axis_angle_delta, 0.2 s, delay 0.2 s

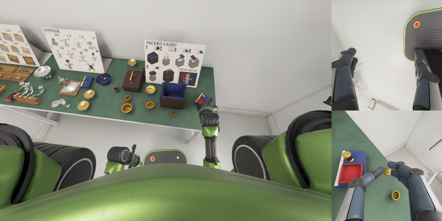R 429 -332 871, 44 -68 -59, -69 -67 26, 9, tips 0 -14 145, 12 10 146, -12 15 147. L 116 225 754, -4 35 -93, -21 -92 -34, 126, tips 0 75 145, 12 -74 147, -12 -74 147. Base. Head -3 64. Camera 92 -3 1534, 44 -2 -90, -4 -100 0

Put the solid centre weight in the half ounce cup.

right position: -5.4 1.0 -1.6; rotation: -0.07 -0.01 -1.00 3.2; gripper: 0.0; thumb: 0.0 0.3 -0.1; index: 0.0 0.0 0.0; middle: 0.0 -0.7 -0.2
left position: 0.0 0.0 0.0
